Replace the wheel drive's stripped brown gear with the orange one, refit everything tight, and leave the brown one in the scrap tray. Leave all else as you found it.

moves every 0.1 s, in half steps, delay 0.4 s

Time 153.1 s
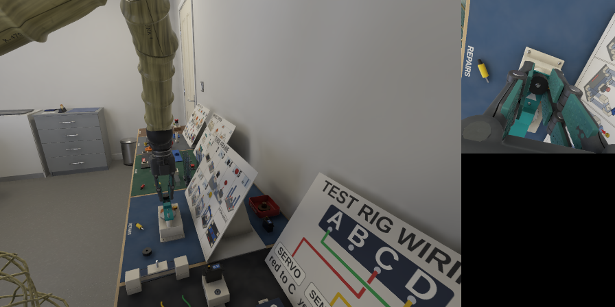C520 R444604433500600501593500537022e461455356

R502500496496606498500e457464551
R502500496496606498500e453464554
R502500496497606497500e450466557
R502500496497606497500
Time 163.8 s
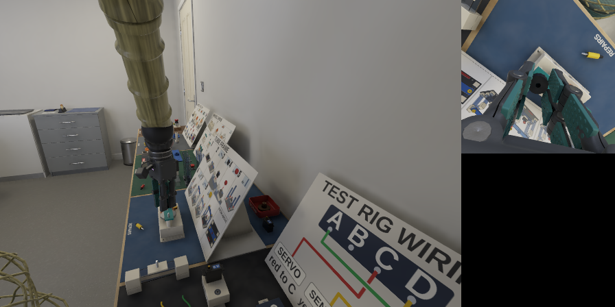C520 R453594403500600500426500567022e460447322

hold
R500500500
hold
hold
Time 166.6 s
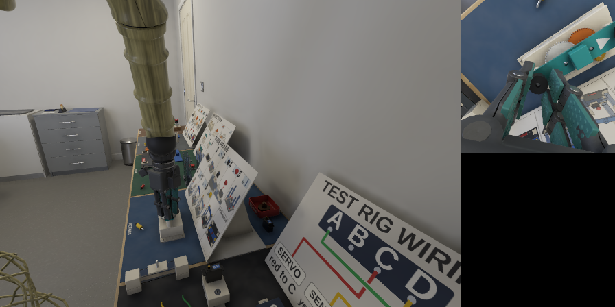C520 R454603404500600501560499580022e458444339

R502510496498610499500e457476582
R502510496496610500500e454480583
R502510496496610500500e456484579
R502510494496610498500e461490573
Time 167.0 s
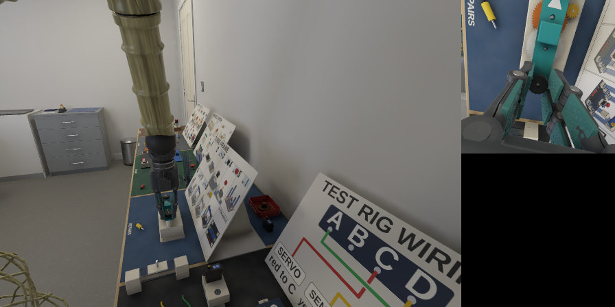C520 R454603404500600501599500513022e451438350

R502510494498610499500e462492569
R502510494496610498500e465496563
R502510494496608498500
R502510494496608498500
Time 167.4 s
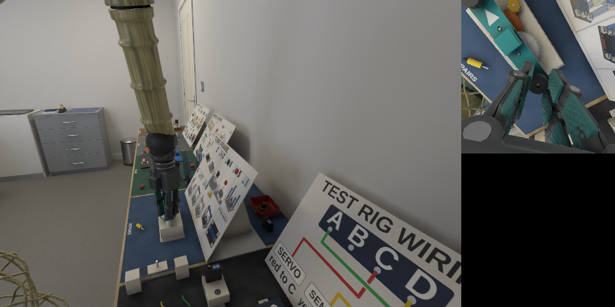C520 R454603405499600501578501437022e443432364

R502510494496610498500
R502510494496610498500
R502510494496610498500
R502510494496610498500
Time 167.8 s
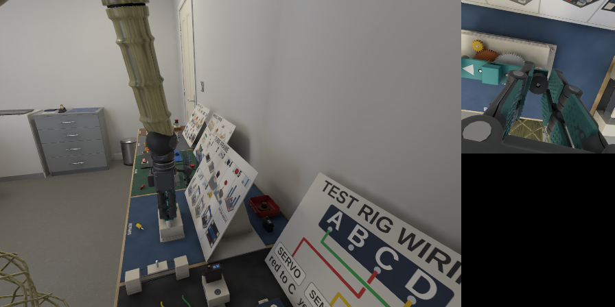C520 R454603405500600501509501400022e436430374

R502510494496610498500
R502510494496610500500
R502510494497608501500e480508537
R502510494496608498500e480510537
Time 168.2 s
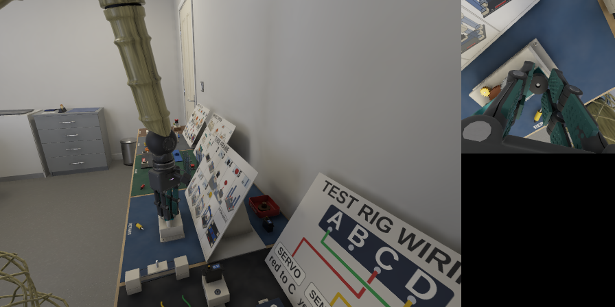C520 R454603405500600501434501424022e430429382

R502510494496610498500e477510538
R502510494498608499500
R502510494498574499500
R502510494496530498500
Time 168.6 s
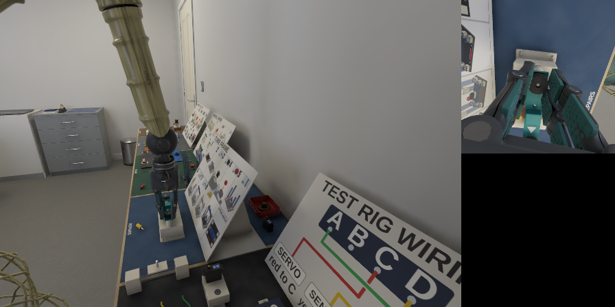C520 R454603405500600501400500495022e425429389

hold
hold
R502510494498500499512
hold
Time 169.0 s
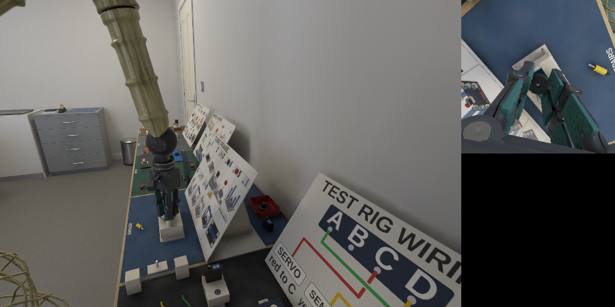C520 R454603405500600501416499554022e421430394

R502506496
hold
R497498501500484500500
R499500502500444500500
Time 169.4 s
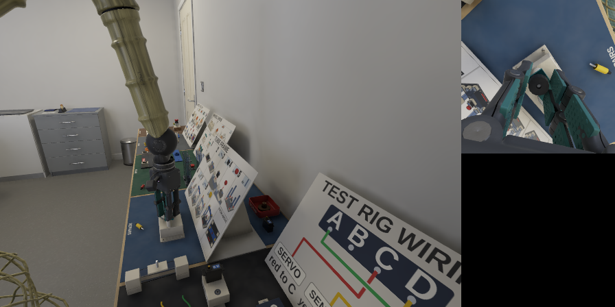C520 R454604404500600501416500555034e421430395

R500500500500408500500
R500500500500394500500
R500500500499394502500
R500500500501394503500
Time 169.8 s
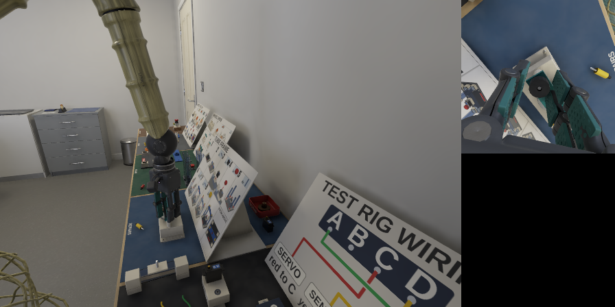C520 R454604404500600500411500546034e421431395

R500500500502392501500
R500500500502392501500
R497498501500394500500e524500469
R497498501500394500500
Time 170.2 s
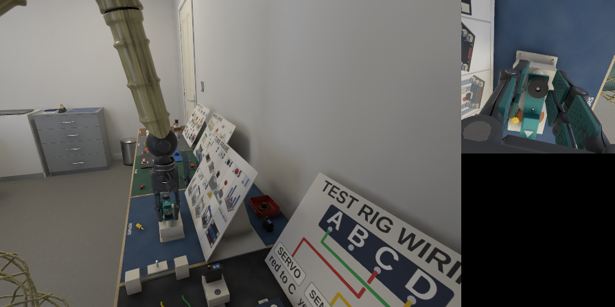C520 R454605404500600500405500470034e425430390

R500500500499394502500
R500502500499394502500
R500500500502394501500
R500500500502392501500
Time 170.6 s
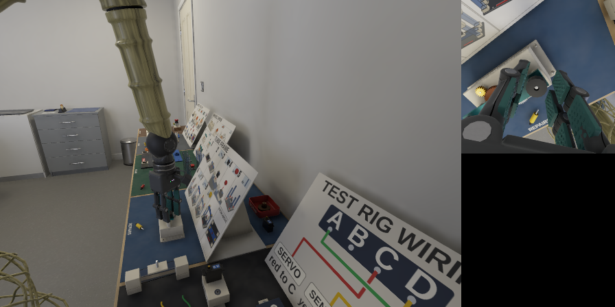C520 R454604404500600500456500410034e431430383

R500500500500394500500
R500500500500394500500e534512449
R497500501499394502500
R500500500501394503500
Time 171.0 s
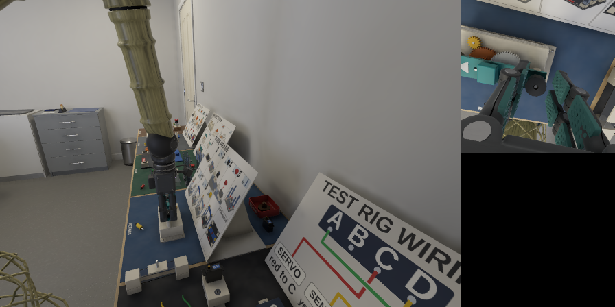C520 R454605404500600500534500406034e436431376

R500500500502394501500
R499500502502392501500
R497500501500394500500e541532433
R500500500500394500500
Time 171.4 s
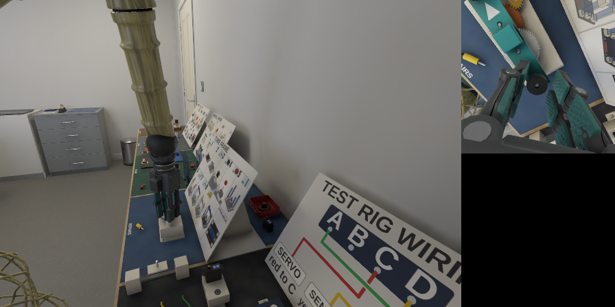C520 R454605404500600500591500459034e443433365

R500500500500392500500
R499498502501392503500e530532445
R497498501501392503500e530534445
R500500500502392501500e524532454
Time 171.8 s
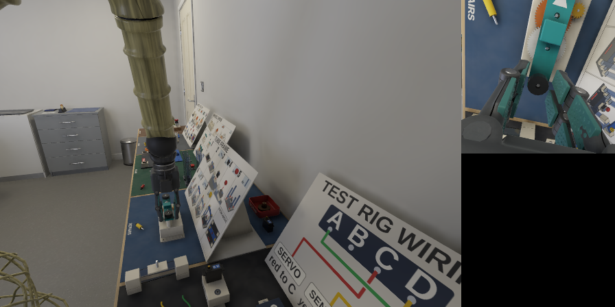C520 R454605404500600500596500528034e452439350

R500500500500392500500e520528463
R497500501500394500500
R497500501502394501500e515524469
R499500502502396501500
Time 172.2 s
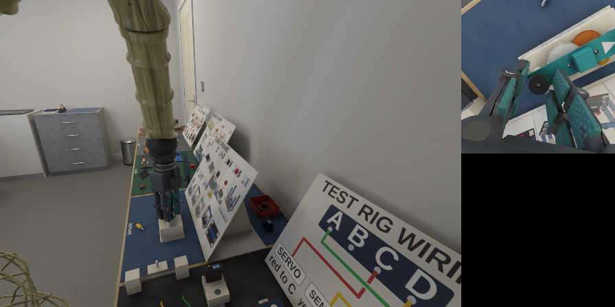C520 R454604404500600500537500593034e459446338

R500500500500398500500e513522475
R499500502500398500500
R499500502499406502500
R500498500499444502500e505512487
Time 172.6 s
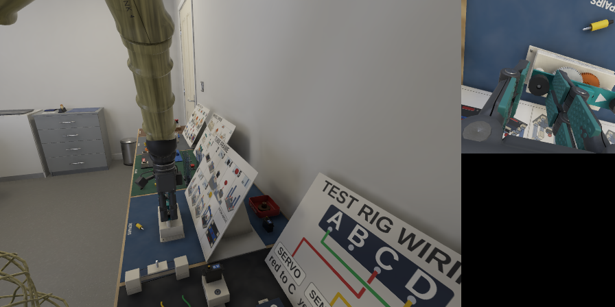C520 R454605404500600500459500591034e463451331

R498498499500482500500
hold
R499500502500500500479
hold
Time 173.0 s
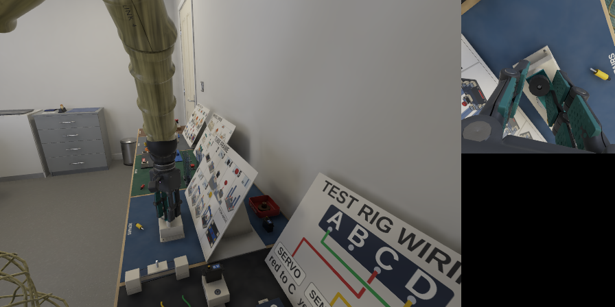C520 R454605404500600500410500544034e465455327

hold
hold
R501500498500510500500
R501500498500548500500
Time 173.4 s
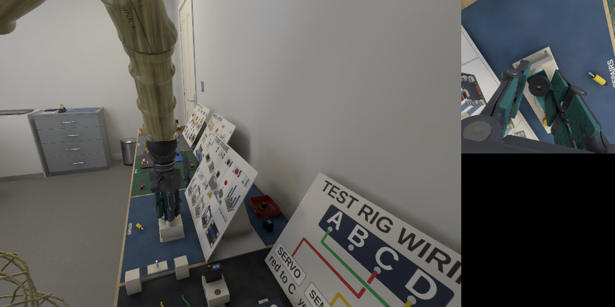C520 R454605404500600500409500541024e465456326

R501500498501584498500e492486514
R501500498501600498500
R501500498500604500500e490482520
R501498498500606500500e490480520
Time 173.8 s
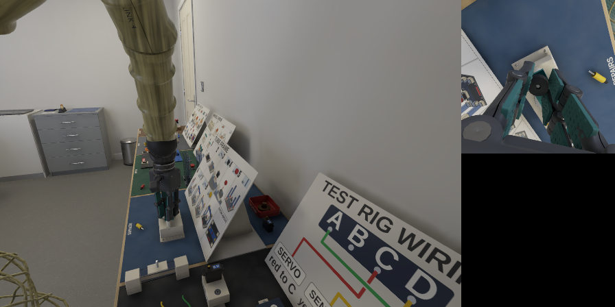C520 R454605404500600500412500547022e465456326

R501498498499608497500e487478525
R501498498499610497500
R501498498499610497500
R501498498499608497500e476468542
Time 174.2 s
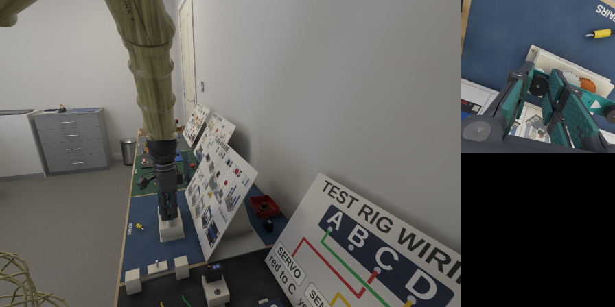C520 R454605404499600500466500594022e463452330

R501498498499608497500
R502498496497610497500e470466555
R502498496497610497500
R502498496497608497500
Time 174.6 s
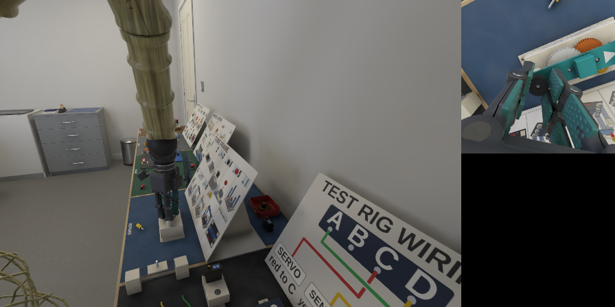C520 R454605404499600500544500590022e460447337

R502498496496608498500
R502498496496610498500e454468574
R502498496494610498500
R502498496494608498500
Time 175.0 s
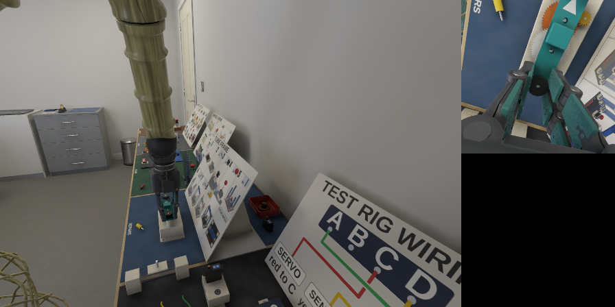C520 R454605404499600501595500530022e455441346

R502498496496608498500
R502498496496610498500e458484563
R502498494494608498500
R502498494496608500500
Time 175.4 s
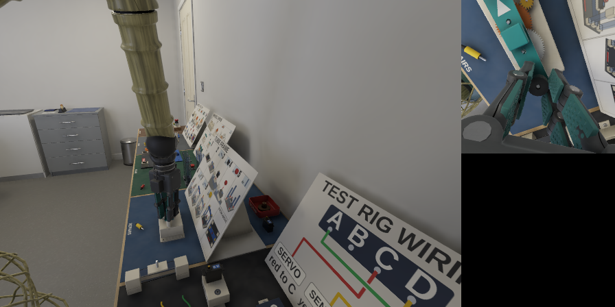C520 R454605404499600501588501452022e446435360

R502498494496608500500
R502498494494608500500
R502498494496608500500
R502498494496610500500e474498537
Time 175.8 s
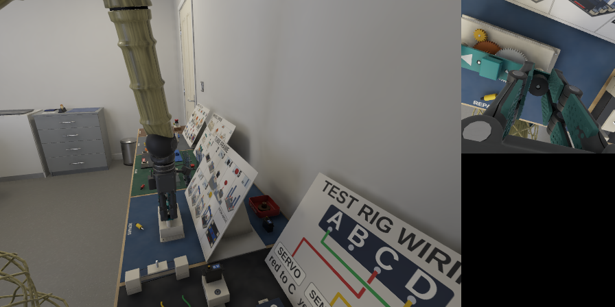C520 R453605405500600502527502404022e438431373

R502498494496610500500
R502498494496608500500
R502498494496608500500e475500535
R502498494496608500500
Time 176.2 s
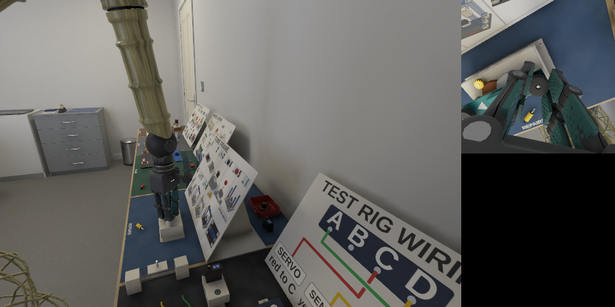C520 R453605405500600502449502414022e432430381

R502498494497608501500
R502498494497608501500
R502498494497604501500
R502498494498568499500
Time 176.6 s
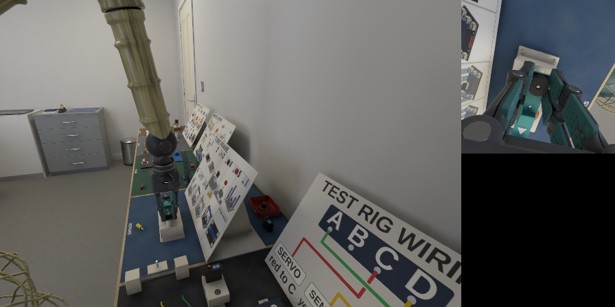C520 R454605405500600501403500478022e428430387

R502498494498526499500
R502498494498506499500
hold
R502498494498500499512
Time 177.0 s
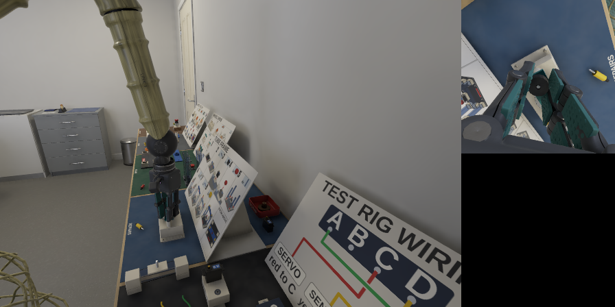C520 R454605405500600501414499550022e423431393

hold
hold
hold
R499498502500494500500
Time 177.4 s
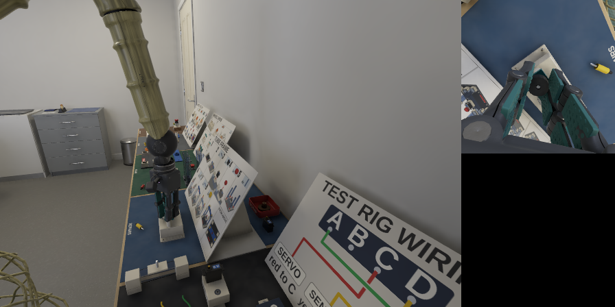C520 R454605405500600501417499555022e422431395

R499500502500460500500
R500500500500418500500e520498474
R499500497500396500500
R500498500500392500500
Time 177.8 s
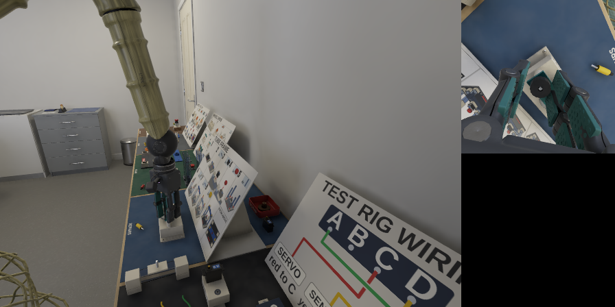C520 R454605404500600500416500555034e422431395

R499498502499394502500
R499500502499394502500
R500500500502394501500
R500500500502394501500e526500463
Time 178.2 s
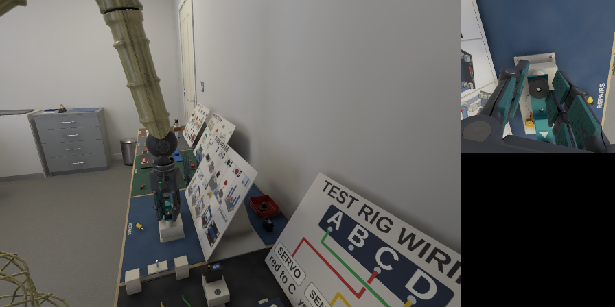C520 R454605404500600500400500497034e425430391

R498500499500394500500
R498500499499392502500
R499498502499394502500
R502498501502394501500e528504460
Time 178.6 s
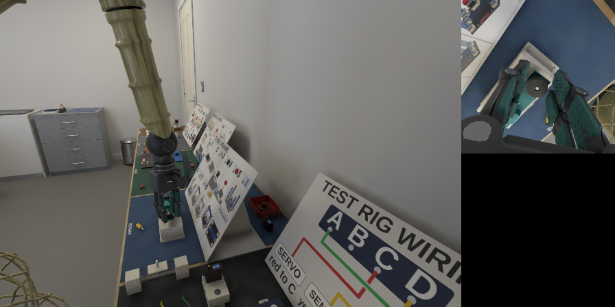C520 R454605404500600500432500426034e429430385

R500500500502392501500
R498500499500394500500e535510452
R500500500500396500500
R499500502499394502500
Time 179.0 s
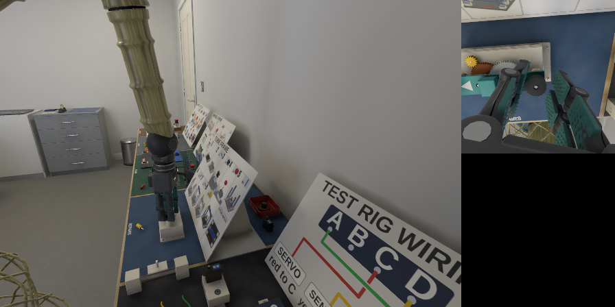C520 R454604404500600500507500400034e434431378

R500500500499392502500
R500500500502394501500
R497500501502394501500
R497500501500394500500e540532430
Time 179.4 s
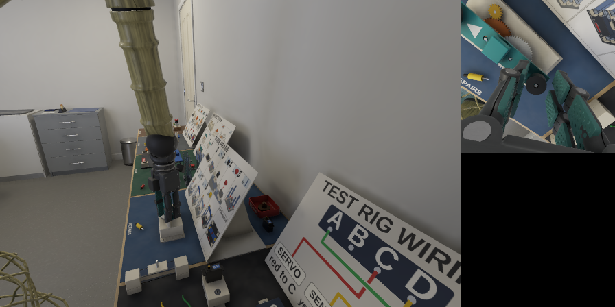C520 R454605404500600500576500436034e442432367

R499498502500392500500
R500500500501394503500
R500500500501392503500
R499500502500392500500e526530454
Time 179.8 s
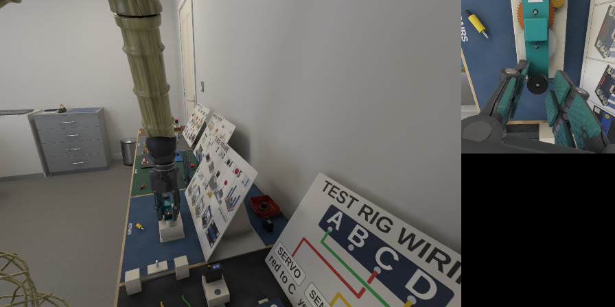C520 R454605404500600500599500510034e450437354

R499498502500392500500
R497500501502394501500
R497500501502394501500e517524466
R500500500499396502500
